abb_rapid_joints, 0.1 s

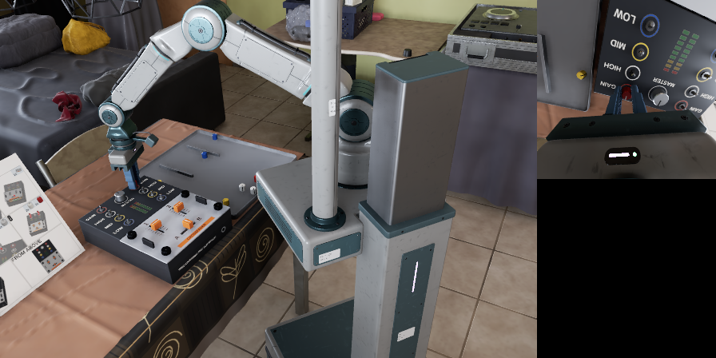R joints -54 55 3 80 -3 45 0, 402 504 95, 0 0 -100, -84 54 0, 16. Torso joints 547. Base. Camera -800 528 842, 78 -28 -56, -37 -93 -6
MoveAbsJ [-54.0,54.6,2.9,79.9,-3.2,45.4,0.2], vmax, fine, tool0;
g_MoveTo 16.4;
Set_torso [547.5];
Set_base [0.0,0.0,0.0];

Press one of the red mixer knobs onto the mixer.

MoveAbsJ [-54.0,54.3,2.9,80.1,-3.1,45.5,0.2], vmax, fine, tool0;
g_MoveTo 0.3;
